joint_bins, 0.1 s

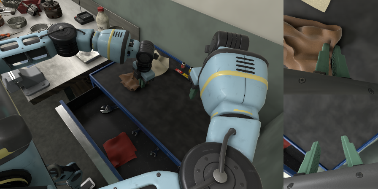R joints 120 35 -101 69 106 -89 -24, 583 -262 323, 5 9 -99, 84 -55 -1, 40. L joints 102 -2 -103 48 94 -84 43, 576 19 157, 2 10 -99, -13 -99 -10, 8. Torso joints 496. Base. Camera 188 -381 761, 44 45 -78, 73 -69 1

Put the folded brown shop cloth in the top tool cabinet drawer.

128 128 128 128 128 128 128 93 128 128 128 128 128 128 128 18 128 128 128 128
